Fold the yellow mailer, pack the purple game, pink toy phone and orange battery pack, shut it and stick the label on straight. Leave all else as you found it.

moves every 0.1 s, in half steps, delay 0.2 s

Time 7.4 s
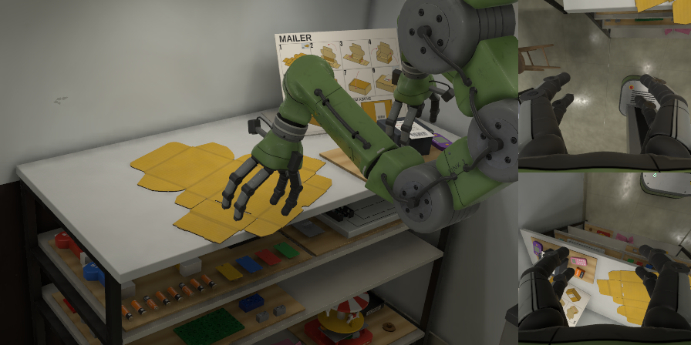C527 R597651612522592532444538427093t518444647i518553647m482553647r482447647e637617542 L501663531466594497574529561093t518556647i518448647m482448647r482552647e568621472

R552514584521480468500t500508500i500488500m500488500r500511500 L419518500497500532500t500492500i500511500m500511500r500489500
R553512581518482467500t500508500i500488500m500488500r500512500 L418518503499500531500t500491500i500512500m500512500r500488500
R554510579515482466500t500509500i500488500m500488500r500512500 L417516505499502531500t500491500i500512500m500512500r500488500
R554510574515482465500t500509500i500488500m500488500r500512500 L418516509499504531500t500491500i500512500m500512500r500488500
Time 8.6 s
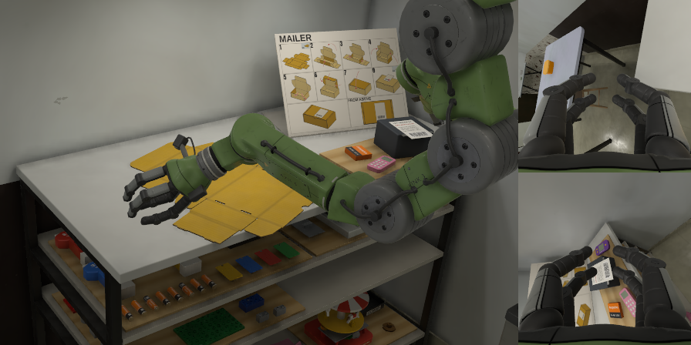C527 R630656660554552566517571431024t518479647i518519647m482519647r482481647e635625552 L449670539417556500547569555024t518521647i518481647m482481647r482519647e556632486

R532494545501480464500t500502500i500504501m500504501r500496501 L456474542505520526500
R526492543501478464500t500502500 L468472546506520523500
R523492540499478465500 L477468546507522521500
R515490537500478467500 L485466544507522521500
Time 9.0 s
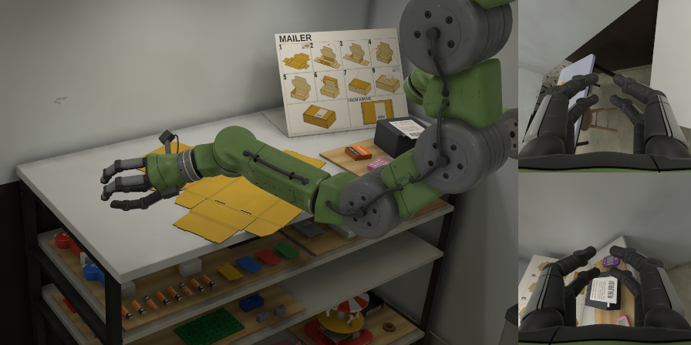C527 R637655671555537575545563436019t518482646i518516646m482516646r482484646e635627555 L437665548409540513540576551020t518519647i518482647m482482647r482518646e551633489

R509488533500478467500 L492462545507522521500
R501486530500476467500 L499462547509524520500
R496484528500476467500 L506460546509526520500
R489486525500476467500 L512462545508526518500
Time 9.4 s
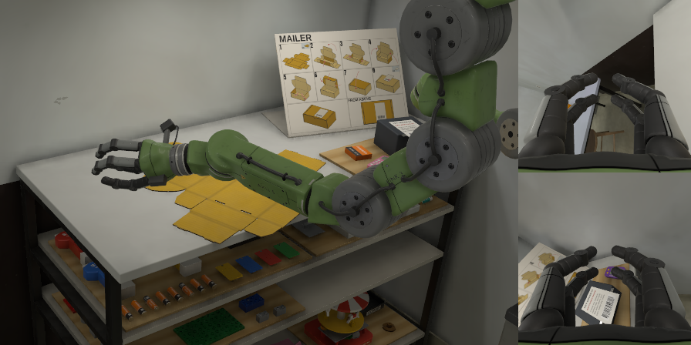C527 R640653680550524583569547445020t518482646i518518646m482518646r482482646e636628556 L434657559408525529537579549020t518518647i518482647m482482647r482518647e550634490

R484486523500474467500 L516462545508524516500
R477482522501474469500 L521462545508524516500
R472482520501474469500 L525464544508526516500
R465482516502474471500 L528468542507528515500
